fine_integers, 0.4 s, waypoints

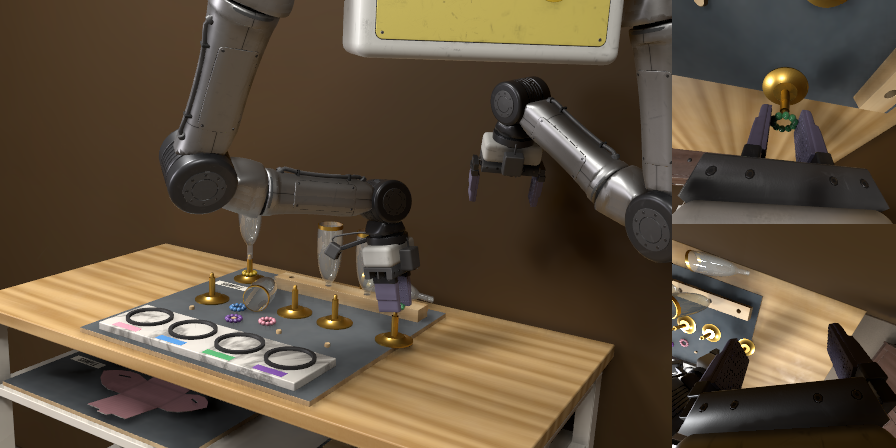R 359 -166 1115, 29 0 -96, -14 -99 -5, 94. L 288 27 939, -10 -15 -98, 81 -58 0, 30. Base. Camera -977 247 1379, 97 -9 -23, -8 -100 3
35908,-16582,111480,-30734,2302,-4623,9400,28827,2687,93928,27104,13895,-2446,2974,0,0,0

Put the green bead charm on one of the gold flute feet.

35897,-16584,111478,-30733,2301,-4622,9400,28830,2679,89827,27092,13893,-2438,2390,-2,-1,0
